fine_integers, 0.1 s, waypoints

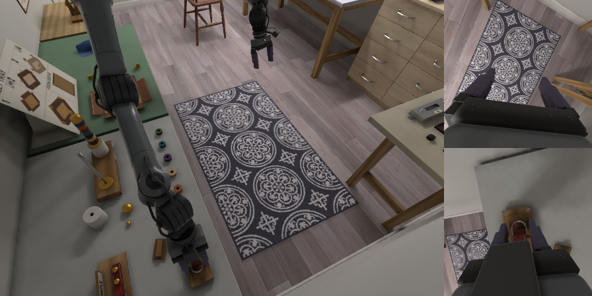R 390 -782 45, 23 -35 -91, -84 -54 -1, 46. L 515 184 75, 27 -25 -93, -66 -75 2, 94. Camera 491 -874 741, -11 58 -80, 99 17 -2
39032,-78150,4533,25326,-13827,5635,4567,51470,18353,7456,27627,-10285,5153,9400

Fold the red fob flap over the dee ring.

39171,-79152,6533,25311,-13853,5649,4567,51441,18298,7487,27615,-10304,5152,9400
